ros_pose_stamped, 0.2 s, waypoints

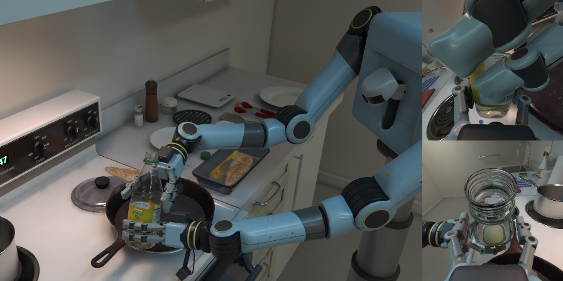R 702 15 196, 59 76 -26, 77 -63 -7, 88. L 726 15 125, 79 -58 -18, -60 -69 -40, 60. Camera 804 880 824, -25 -84 -47, -97 26 5
right_pose: {position: {x: 0.7016, y: 0.0153, z: 0.1959}, orientation: {x: -0.726, y: -0.321, z: -0.536, w: 0.288}}
right_gripper: {position: 0.0876}
left_pose: {position: {x: 0.7257, y: 0.0152, z: 0.1246}, orientation: {x: 0.664, y: -0.387, z: 0.636, w: 0.069}}
left_gripper: {position: 0.0598}

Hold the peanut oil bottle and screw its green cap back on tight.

right_pose: {position: {x: 0.6847, y: -0.0068, z: 0.2023}, orientation: {x: -0.726, y: -0.322, z: -0.536, w: 0.288}}
left_pose: {position: {x: 0.7254, y: 0.0150, z: 0.1251}, orientation: {x: 0.664, y: -0.387, z: 0.636, w: 0.068}}
left_gripper: {position: 0.0546}
